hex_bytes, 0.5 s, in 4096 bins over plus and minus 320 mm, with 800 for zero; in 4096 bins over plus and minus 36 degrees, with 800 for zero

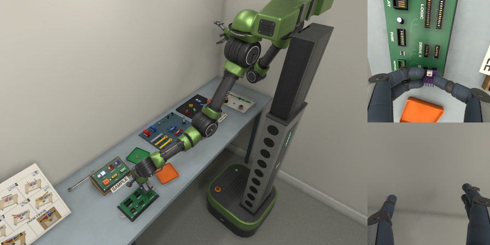R 242 614 1716, -57 21 79, -12 -98 17, 126, tips 0 -75 146, 12 74 147, -12 74 147. L -224 1046 687, 3 100 -2, -75 3 66, 14, tips 0 15 126, 12 -16 129, -12 -16 129. Base. Camera 1077, -1 65 76, 100 1 0

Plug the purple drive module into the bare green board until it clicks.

7F97FF8008008008000008008008008008008008008008007F37FD858800800800FFF8007FD8088008067FB800800800800800800
